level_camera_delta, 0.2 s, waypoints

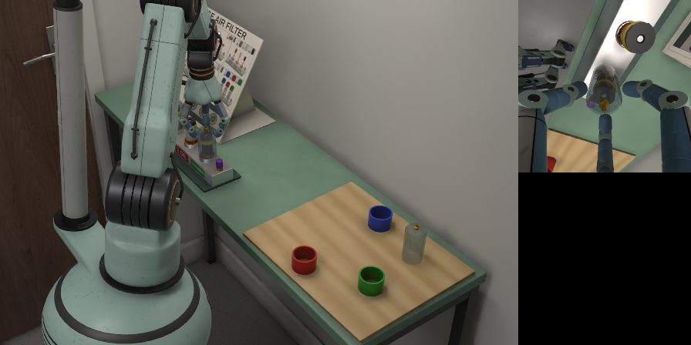R -142 1010 1569, 0 100 -1, 85 0 53, 49, tips 0 -32 146, 28 17 146, -28 17 147. Base. Camera 1991, -1 59 81, 100 1 0

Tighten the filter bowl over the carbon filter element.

R500500500500442500501t500499500i500500500m499500500 B500500500
